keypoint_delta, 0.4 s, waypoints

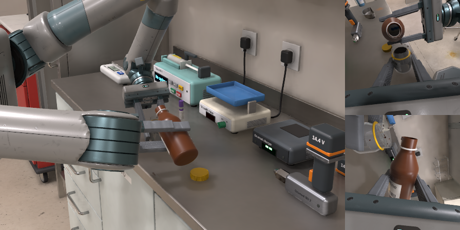R 15 506 1137, 95 10 28, 22 -88 -43, 63. L -49 540 1226, 25 54 -81, -96 2 -28, 49. Camera 613, -1 37 93, 100 2 0

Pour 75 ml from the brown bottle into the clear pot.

R508490483486492525503536493 L500502499509498501492498497
